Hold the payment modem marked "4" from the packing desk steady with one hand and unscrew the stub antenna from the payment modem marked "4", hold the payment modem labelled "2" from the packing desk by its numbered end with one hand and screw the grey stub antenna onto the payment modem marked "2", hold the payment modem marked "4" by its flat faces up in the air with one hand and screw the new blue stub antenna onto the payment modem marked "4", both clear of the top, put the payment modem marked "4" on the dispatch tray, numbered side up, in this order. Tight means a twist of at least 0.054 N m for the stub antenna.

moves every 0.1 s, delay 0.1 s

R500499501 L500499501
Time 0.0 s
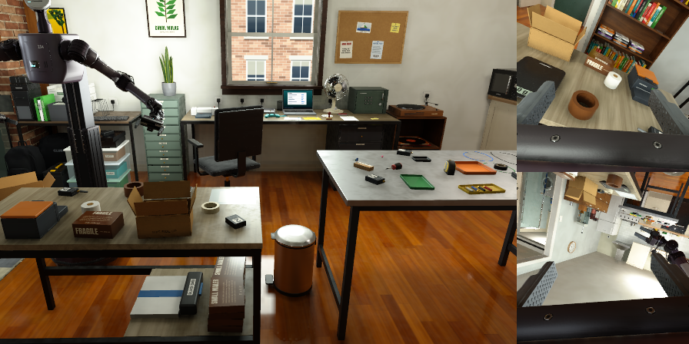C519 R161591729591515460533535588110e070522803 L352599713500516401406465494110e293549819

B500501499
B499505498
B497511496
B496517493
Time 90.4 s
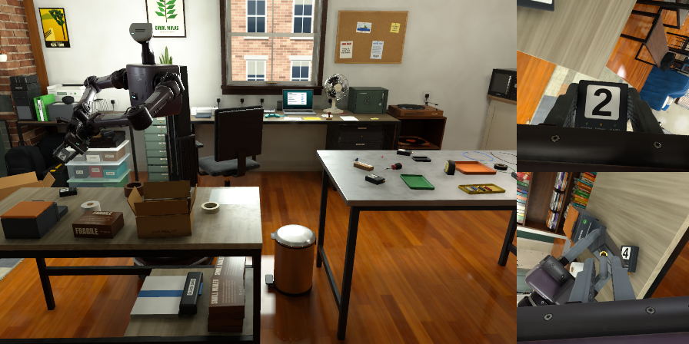C519 R251613696498544410445575538017e243554828 L252627676429563469447423464054e366569650

R501499500501475553500
R502499500501474552500
R502500500501474553500
R501500500501474553500
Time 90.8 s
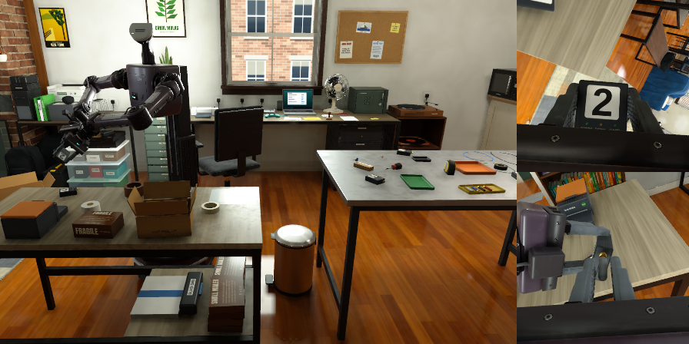C519 R251613696498544410402518511017e243553828 L252627676429564469447423464054e366569650

R501499500501474552500e497496497
R502499500501475553500
R502499500501475553500
R502499501501474552500
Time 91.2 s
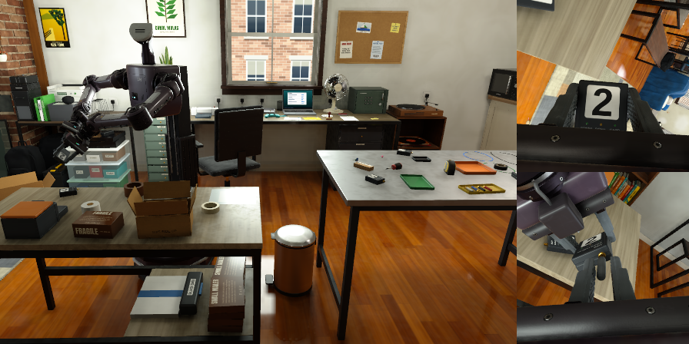C519 R251613696498544410422443473017e242552827 L252627676429564469447423464054e366570650

R501499501501474553500
R501499500501474553500
R502499500501474553500
R501500500501474552500
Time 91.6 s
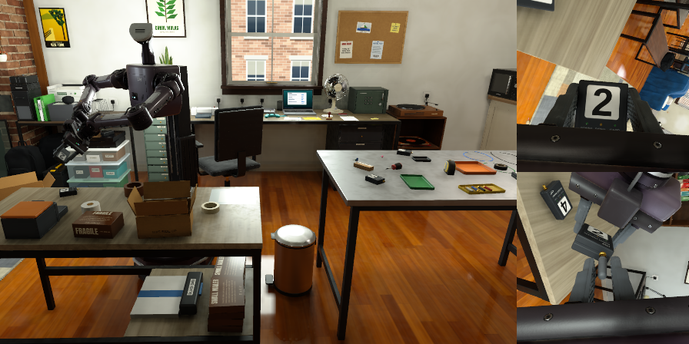C519 R251613696498544410511411456017e242552827 L252627676429564469447423464054e366570650

R501499500500474552500
R502499500500474553500
R502499501501475553500
R502499500501475553500e497496496
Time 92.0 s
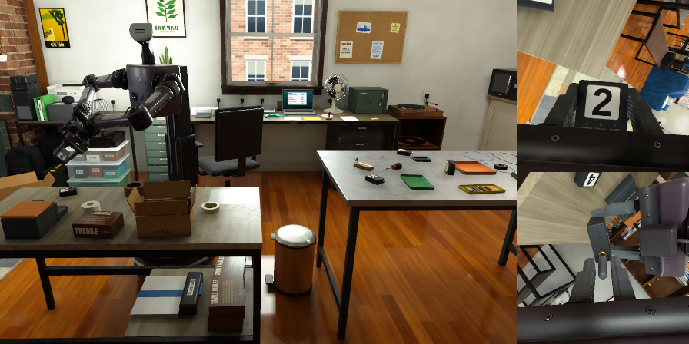C519 R251613696498544410584453475017e242552827 L252627676429564469447423464054e366570650

R501499500501474553500
R501499500501474552500
R501500501501476548483
R501499500500485531500
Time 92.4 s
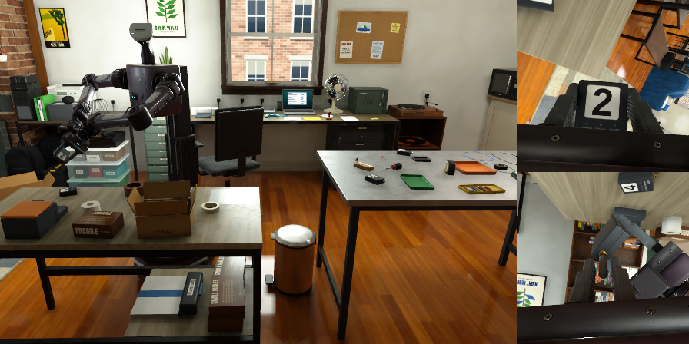C519 R251613696498544410595529512017e242550826 L252627676429564469447423464054e366569650

R502499500500495511500
hold
hold
R501499500
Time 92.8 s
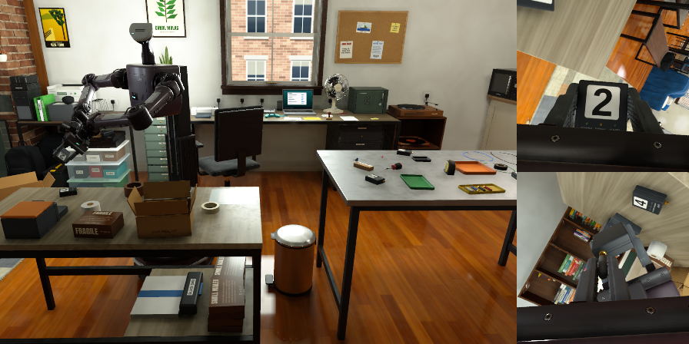C519 R251613696498544410581553524009e242550826 L252627676429564469447423464054e366569650

hold
hold
R501499500500511478500
R501499500499522456500
R501499501499525448500
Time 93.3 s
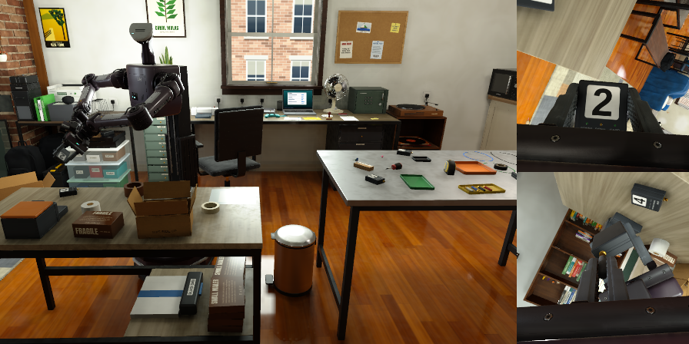C519 R251613696498544410589542518009e242551826 L252627676429564469447423464054e366570650

R501499500499526447500
R502499500499526447500
R502500500499526447500
R502499500499526447500
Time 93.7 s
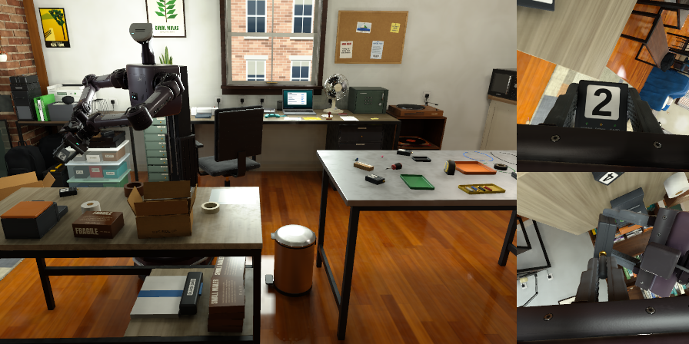C519 R251613696498544410591464480009e242552827 L252627676429564469447423464054e366570650

R502499500499526447500
R502499500499525447500e498498498
R502499500499525447500
R502499500499526447500
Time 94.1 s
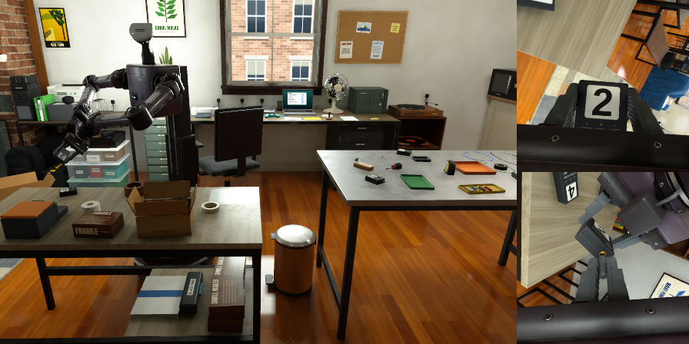C519 R251613696498544410525413457009e242552827 L252627676429564469447423464054e366570650

R502499500499526447500
R502499500499525447500
R502499500499525447500
R502499500499526447500
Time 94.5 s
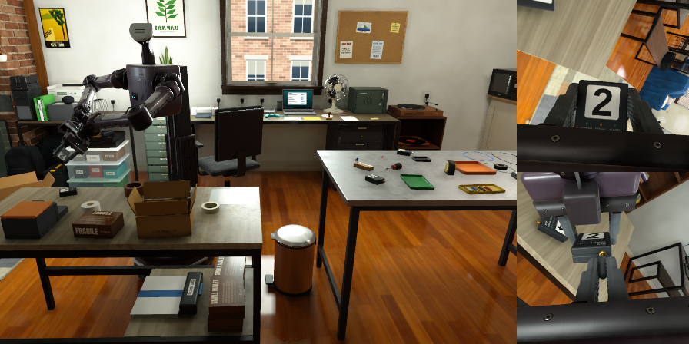C519 R251613696498544410440427466009e242552827 L252627676429564469447423464054e366570650

R502499500499526447500
R502498500499525447500
R501499500499525447500
R501499500499526447500
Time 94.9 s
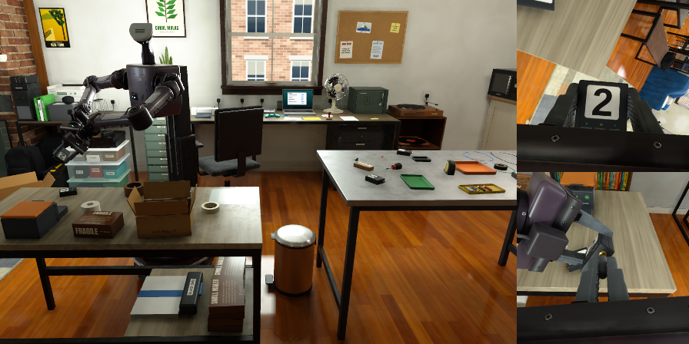C519 R251613696498544410400496501009e243553828 L252627676429564469447423463054e366570650

R501499500499526447500
R501499500499526447500
R501499500499526447500e498498498
R501499500499526447500
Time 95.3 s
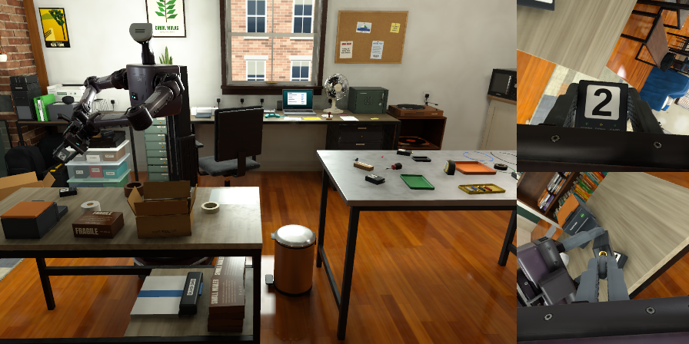C519 R251613696498544410435568535009e243554828 L252627676429564469447423463054e366570650

R501498500499524451510
R501499501499515470508
R501499501499505489500
hold
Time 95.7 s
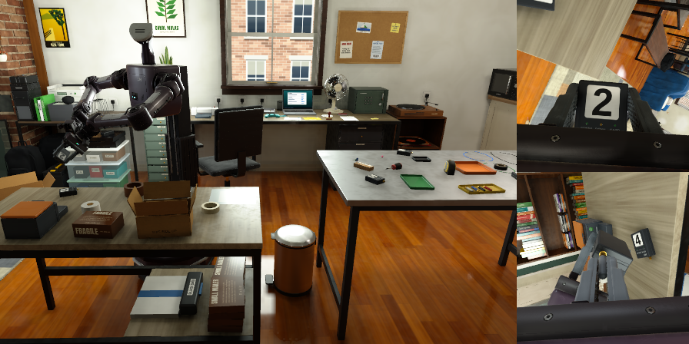C519 R251613696498544410504590544009e243554828 L252627676429564469447423463054e366570650

hold
hold
R502499500
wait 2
R502499500501490521500
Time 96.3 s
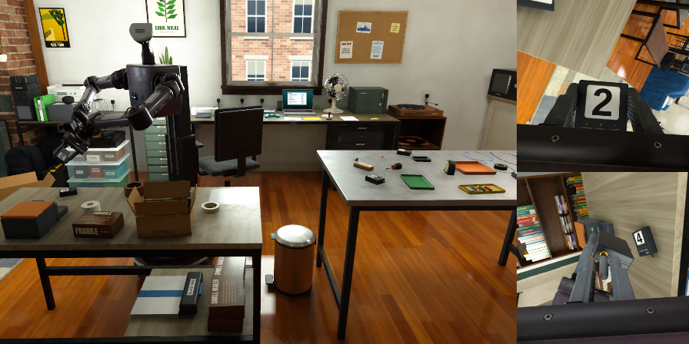C519 R251613696498544410505590544017e243554828 L252627676429564469447423464054e366570650

R502499500501480542500
R501499500501476549500
R501500500501476550500
R501500501501476550500
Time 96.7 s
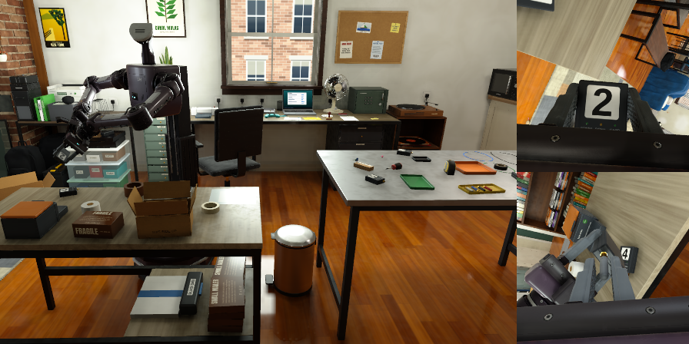C519 R251613696498544410443573537017e243554828 L252627676429563469447423464054e366570650

R502499501501476549500
R502499500501476549500
R502499500501476550500
R501499500501476550500
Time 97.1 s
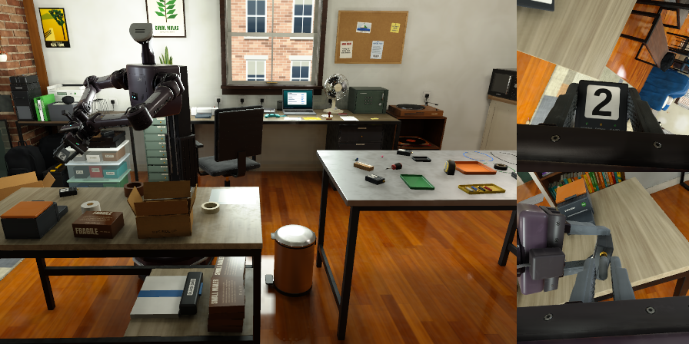C519 R251613696498544410401511508017e243553828 L252627676429563469447423464054e366570650

R501499500501476550500
R501500500501475550500
R502500500501476549500e497497496
R502499500501476549500
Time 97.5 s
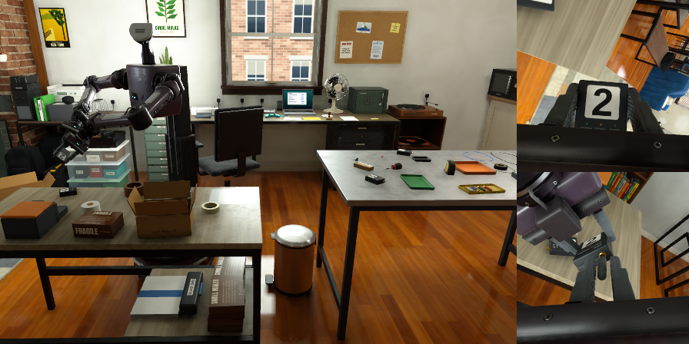C519 R251613696498544410418448476017e243553828 L252627676429564469447423464054e366570650

R501498500501476549500
R501500501501476549500
R501499501501476550500
R501499500501476550500
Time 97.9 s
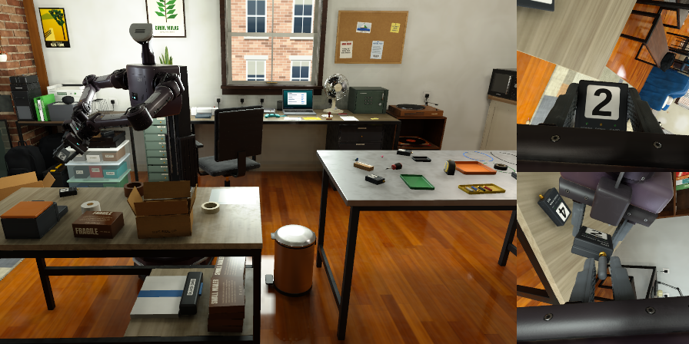C519 R251613696498544410486411456017e242552827 L252627676429564469447423464054e366570650

R502499500501475550500
R502499500501475550500
R502499500500476549500
R502500500500476549500
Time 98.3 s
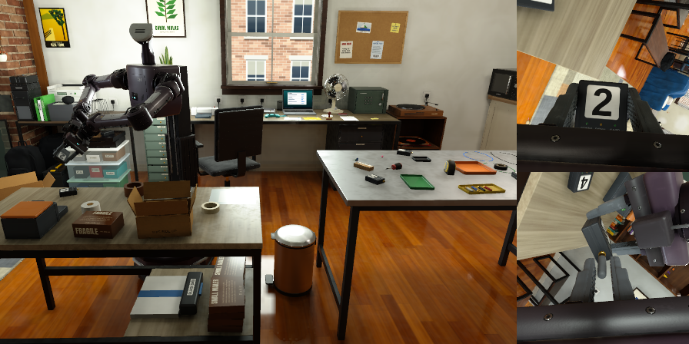C519 R251613696498544410573439468017e242552827 L252627676429564469447423464054e366570650

R501499500501476550500
R501499500501476550500
R501499500501476549500e497495496
R501499501501476549500
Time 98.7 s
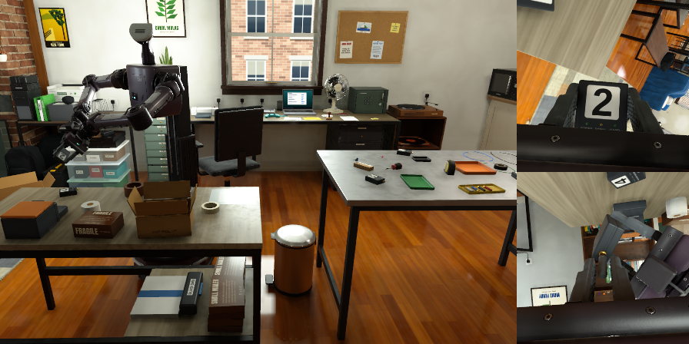C519 R251613696498544410600508501017e242552827 L252627676429564469447423464054e366570650

R501499500501477546500
R502500500501486529500
R502499500500495510500
hold
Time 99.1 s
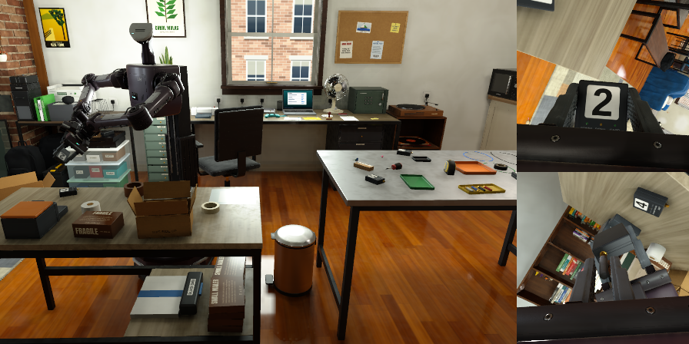C519 R251613696498544410578557526017e241550826 L252627676429564469447423464054e366569650

R501499501500500500483
hold
hold
hold
hold
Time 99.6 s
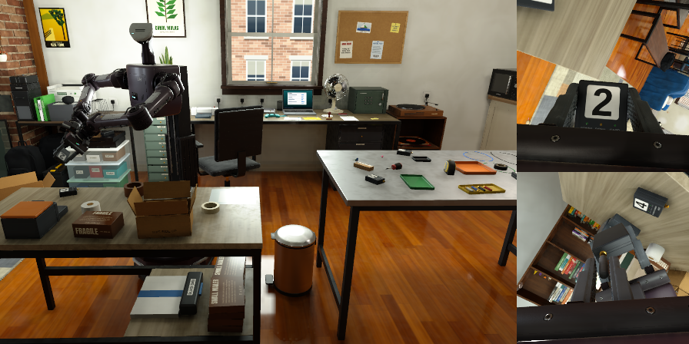C519 R251613696498544410578557526015e241550826 L252627676429564469447423464054e366569650

hold
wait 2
R501499500499511478500
R501499500499522455500
R501499500499526448500
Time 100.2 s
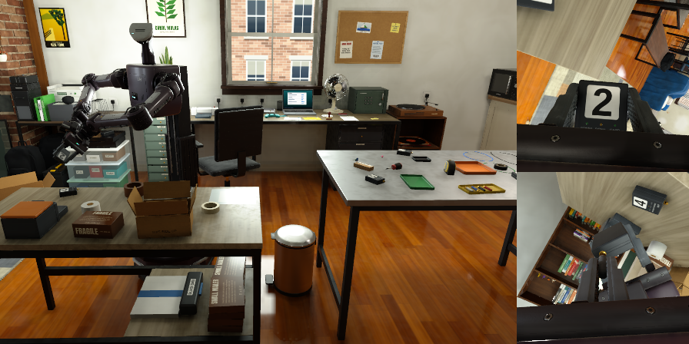C519 R251613696498544410581553524009e242550826 L252627676429564469447423464054e366570650

R502499500499526448500
R502499500499526447500
R502499500499526447500
R502499500499526447500
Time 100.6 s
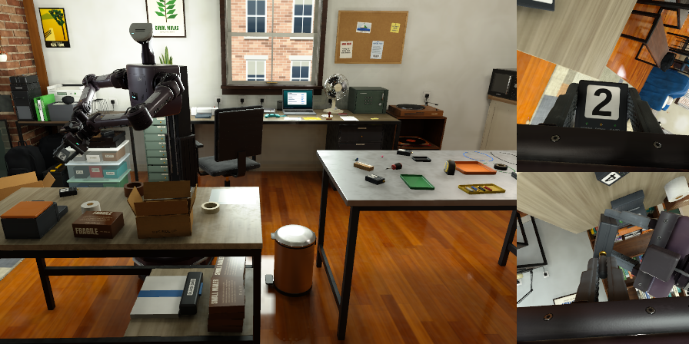C519 R251613696498544410593468482009e242551827 L252627676429564469447423464054e366570650

R502499500499526447500
R502499500499525447500
R502499500499525447500
R502499500499526447500
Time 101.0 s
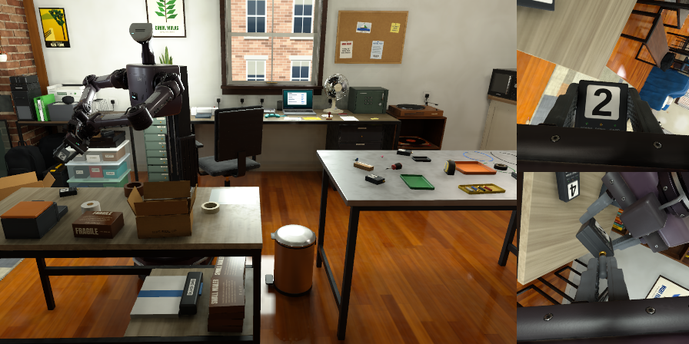C519 R251613696498544410530415458009e242552827 L252627676429564469447423464054e366570650

R502499500499526447500e498499497
R502499500499525447500
R501499500499525447500
R502499500499526447500
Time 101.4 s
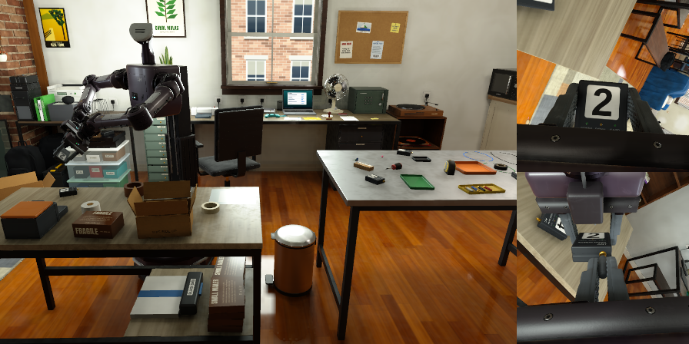C519 R251613696498544410444425465009e242552827 L252627676429564469447423464054e366570650

R501499500499526447500
R502499500499526447500
R501499500499526447500
R501499500499525447500
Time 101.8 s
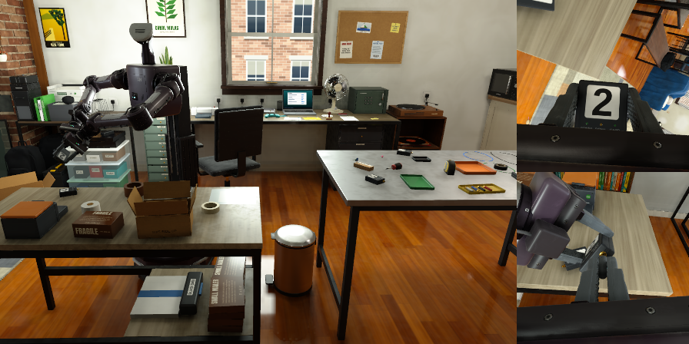C519 R251613696497544410400492499009e243553828 L252627676429564469447424464054e366570650

R501499500499525447500
R502500500499526446500
R502500500499526446500
R502499500499526447500
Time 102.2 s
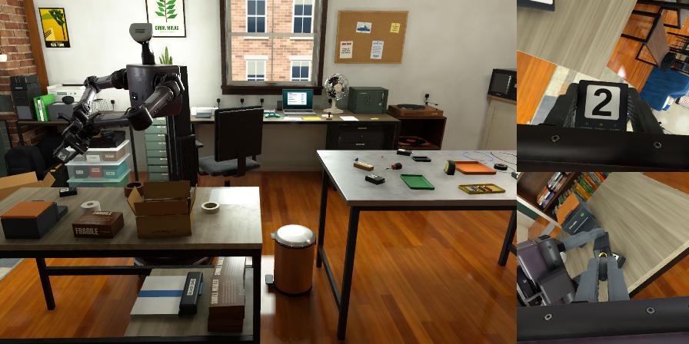C519 R251613696498544410432565534009e243554828 L252627676429564469447423464054e366570650

R502499500499524451500e498498498
R502499500499515469500
R501498500500505489500
R501499500500501498500
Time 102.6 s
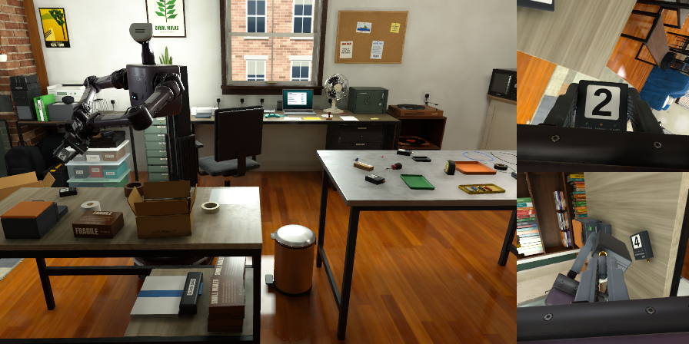C519 R251613696498544410498590544009e243554828 L252627676429564469447423464054e366570650

hold
hold
R502499500500500500522
hold
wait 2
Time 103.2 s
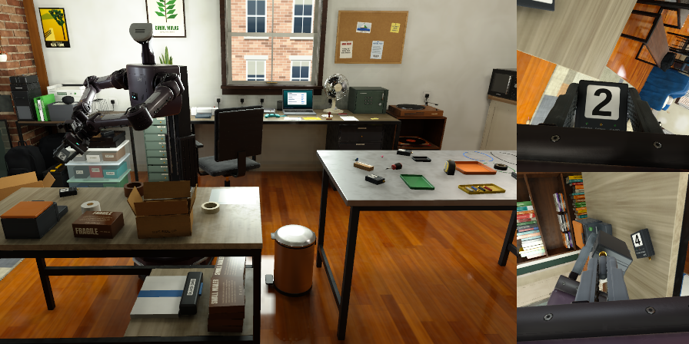C519 R251613696498544410500590544008e243554828 L252627676429564469447423464054e366570650

hold
hold
hold
hold
R501497505
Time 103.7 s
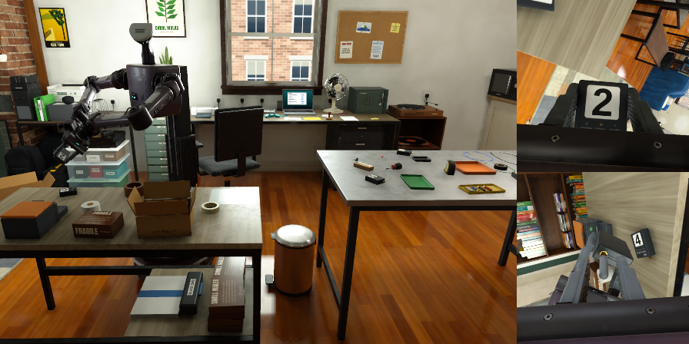C519 R251613696498544410500590544030e243554828 L252627676429564469447423464054e366570650

R501494511
R502490518
R503489521
R502493514
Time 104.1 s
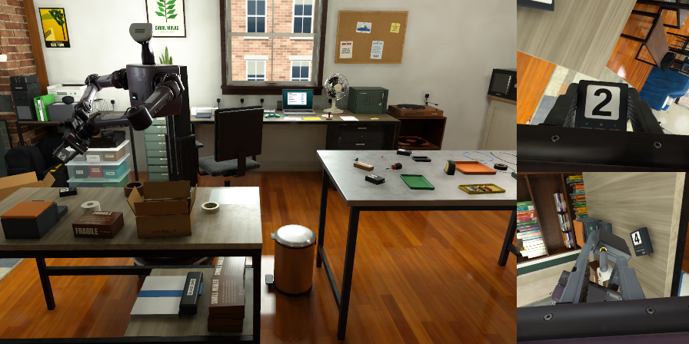C519 R251611700498544410500590544030e245550832 L252627676429564469447423464054e366570650

hold
R501499500
hold
L502498499
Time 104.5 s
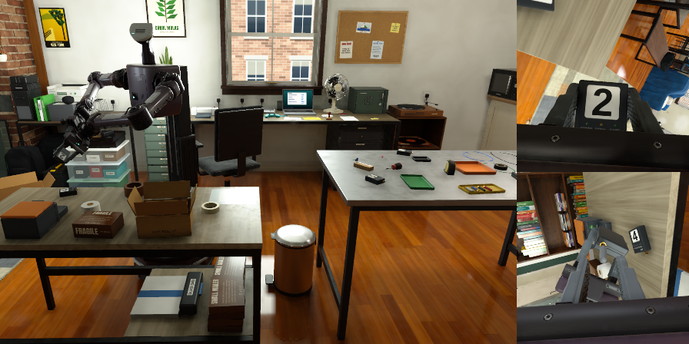C519 R251609704498544410500590544030e247548835 L252627676429563469447423464054e366570650

R502497505 L508495494500499500500
R502495508 L515491486500497500500
L526484475500495500500
L535479465499494500500e533489488
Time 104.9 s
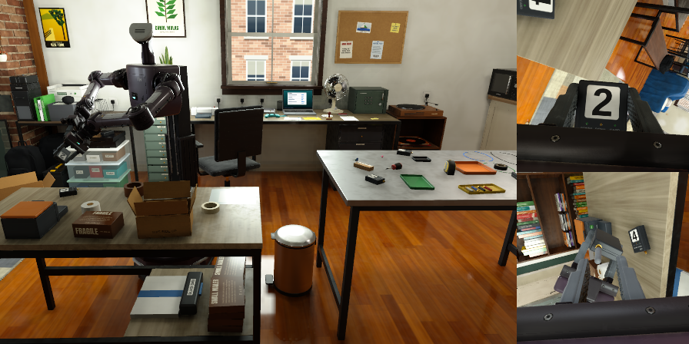C519 R251609705498544410500590544030e248546837 L254626674430564468447423463054e369569649

R502499500 L539477459499493500500e537486488
L539475457500492500500e539487491
L540475458500492500500e540487494
L541475458499492500500e540484496
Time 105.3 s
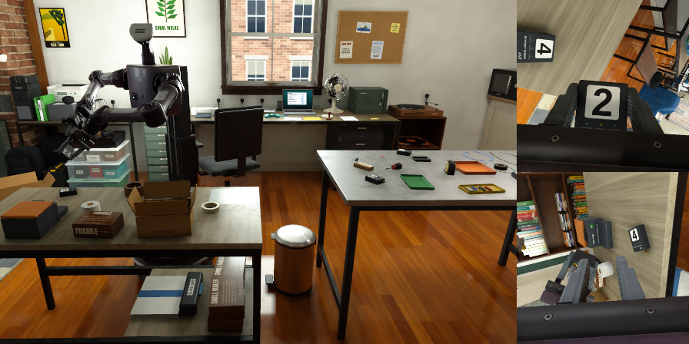C519 R252608706498544410500590544030e248546837 L271615656434563460452423458054e386564644

L542476458499493500500e541483499
L542476458499493500500e540482502
L545479460499493499500
L547481463499494499500
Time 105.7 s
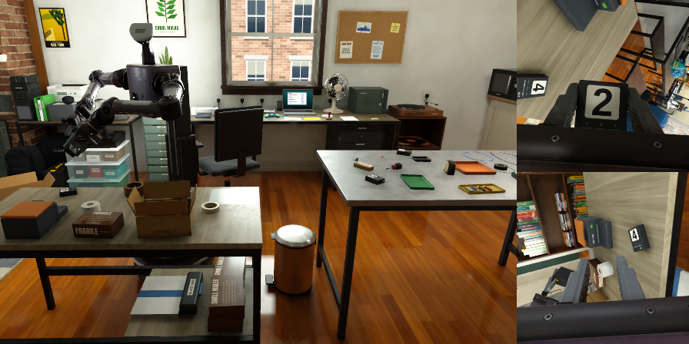C519 R252608706498544410500590544030e248546837 L286606640438563453456423455054e404556643

L550484466499495498500
L553487470500495497500
L556491474500496497500
L558495478500498496500
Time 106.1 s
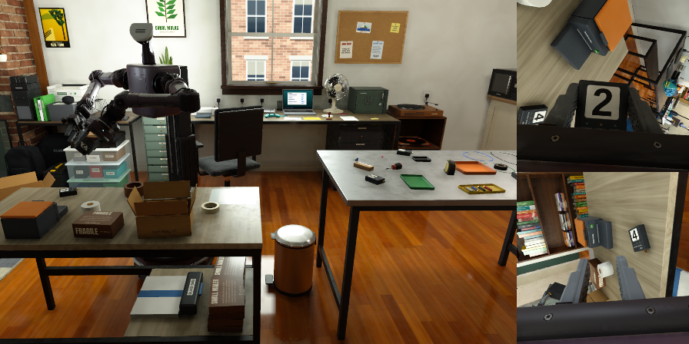C519 R252608706498544410500590544030e248546837 L310598623445564447458424451054e425549649

L559498482501499495500
R500500501 L560501485501499495500
L560503487501500495500
L561504488501501495500e532483541
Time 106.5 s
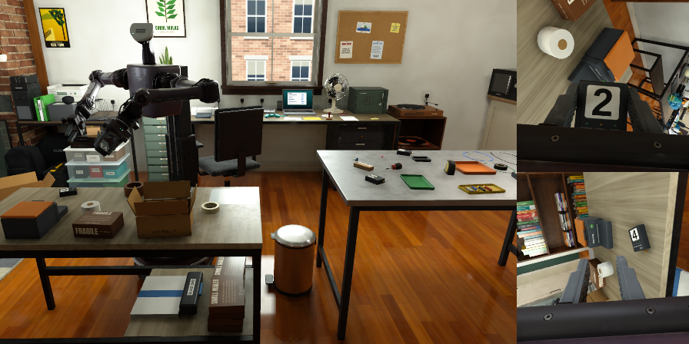C519 R252608706498544410500590544030e248546837 L336597614450568446454427450054e445540663

L561504489501500494500
L561503488501500494500
L561505489501501494500
L561504488501501495500
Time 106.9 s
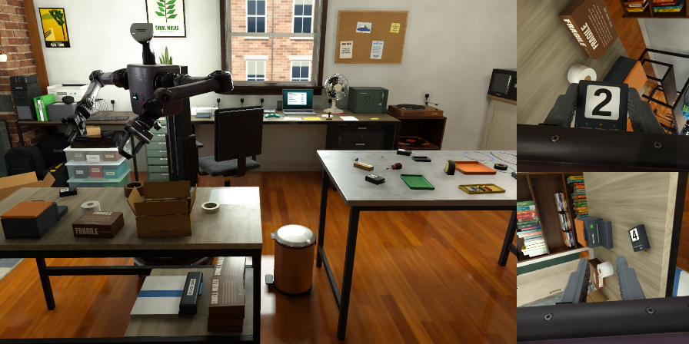C519 R252608706498544410500590544030e248546837 L362599608456573448447432449054e457532681

L561504489501500495500
L561504489501500494500e506491523
L561504489501500494500e504494518
L560503489502500494500e502492513
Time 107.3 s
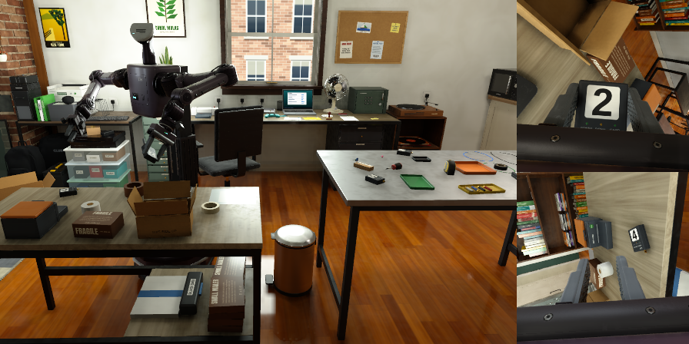C519 R252608706498544410500590544030e248546837 L386601603461577449442437449054e461527694

L561504489502501494500e500492508
L561504489501501494500e500494505
L561505489501500494500
L561506489502500494500
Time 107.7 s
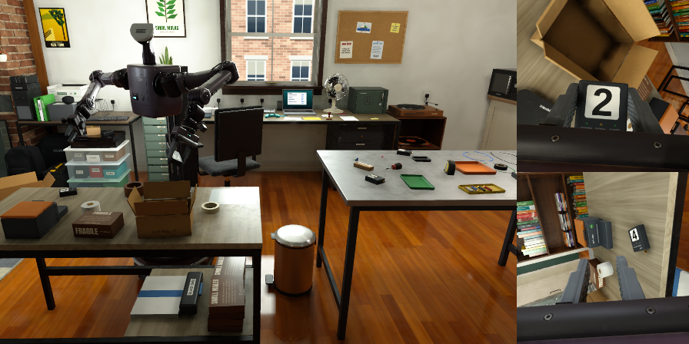C519 R252608705498544410500590544030e248546837 L416604597468582452435444448054e461524699

L559510488502500492500
L558514487501500490500
L556521486500499488500
L552528485500499486500
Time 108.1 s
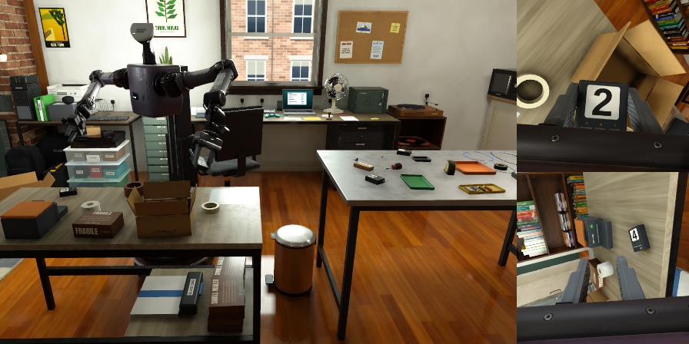C519 R252608706498544410500590544030e248546837 L439607592476585454430452447054e460521694

L546536483499498483500
L541542483499497481500
L535547483499497480500
L530549483499497479500
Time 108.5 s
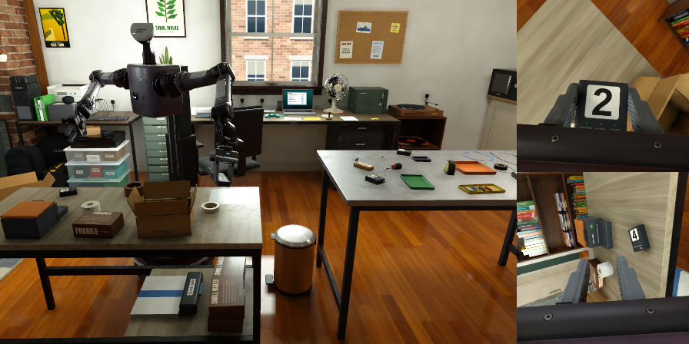C519 R252608705498544410500590544030e248546837 L464624583500589454421471445054e456526682

L525550485499497480500
L521549487499497482500
L514545491499497487500
L507539496499498492500
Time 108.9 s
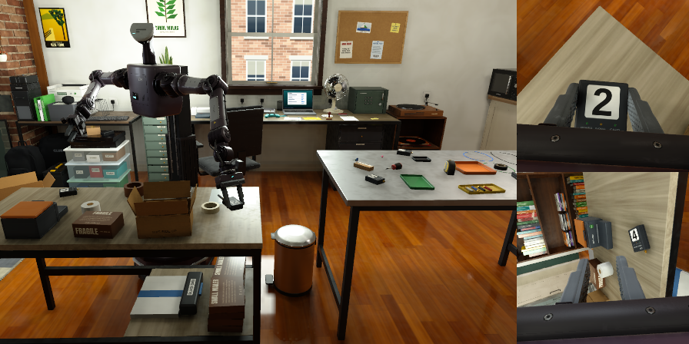C519 R252608705498544410500590544030e248546837 L476646576527584454418494442054e447540666

L503529499499499496500
L500520501
L499512502
L498506502
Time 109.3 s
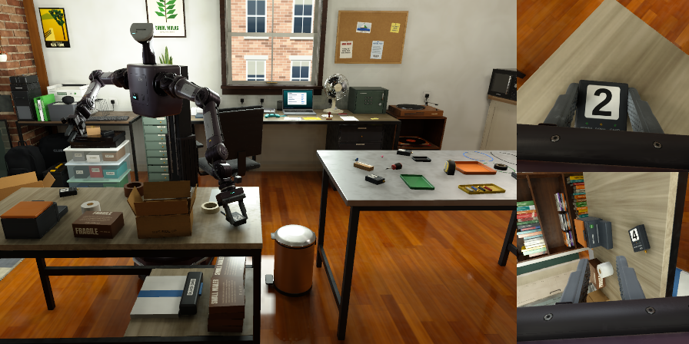C519 R252608705498544410500590544030e248546837 L478660574534582454419500441054e440551660

L499501501
hold
hold
hold
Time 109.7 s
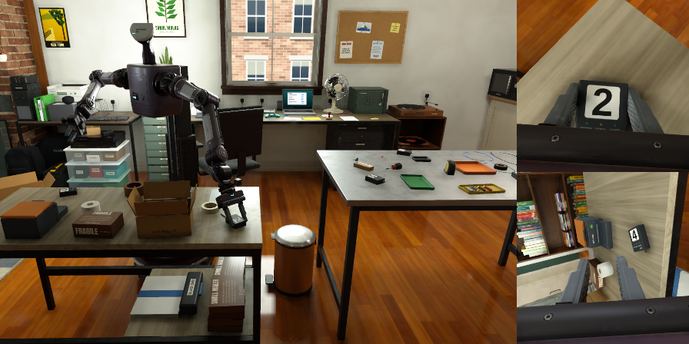C519 R252608705498544410500590544030e248546837 L478662574534582454419500441054e439553659

hold
hold
R499500502
R498500503
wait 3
L500499501500500500520
hold
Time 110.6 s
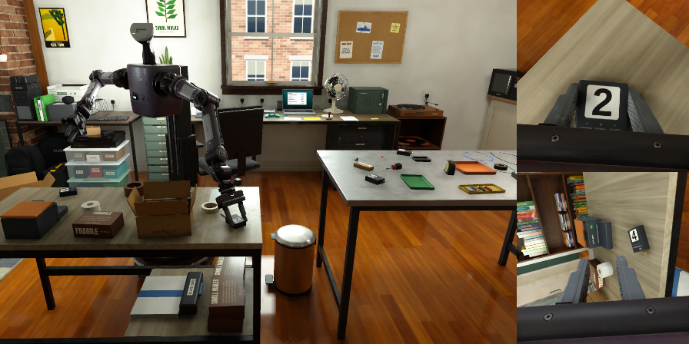C519 R251608706498544410500590544030e248546837 L478662574534582454419500441054e439553659

hold
hold
hold
hold
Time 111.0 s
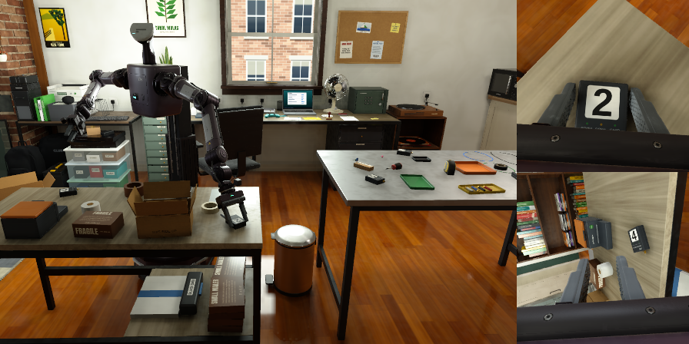C519 R251608706498544410500590544030e248546837 L478662574534582454419500441069e439553659

hold
hold
L497494504
L495487508
L492477513
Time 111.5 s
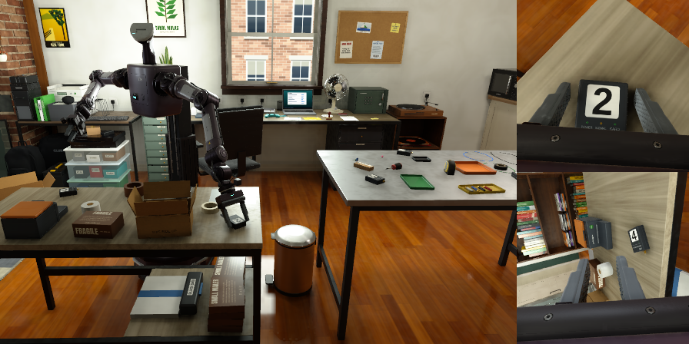C519 R251608706498544410500590544030e248546837 L477662575534582454419500441074e439552659

L488468517500500501500
L485459519500501504500e524465526
L484454519500501506500e524467532
L484449520501501508500e522469536
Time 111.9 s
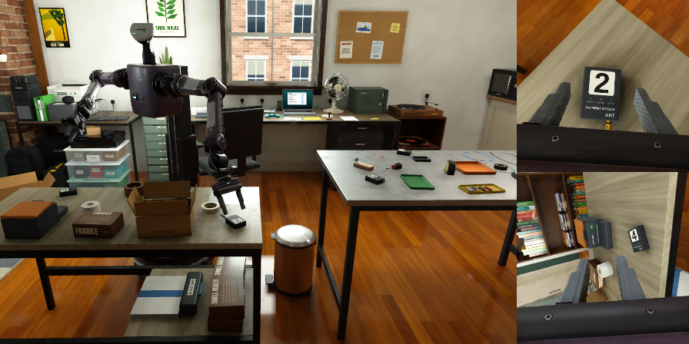C519 R251608706498544410500590544030e248546837 L473649581532583453419498441074e448538668

L483446519501501510500e518470538
L482445519501502511500e514473538
L480445519501502511500e511476537
L477447521502503511500e508480535
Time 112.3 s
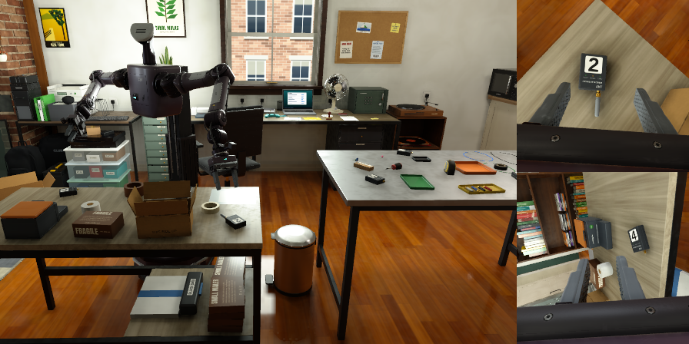C519 R251609706498544410500590544030e248546837 L466629588522586454419489442074e457525684

L472451522502505511500
L463461523501507509500
L454472523500509508500
L447487522500511506500
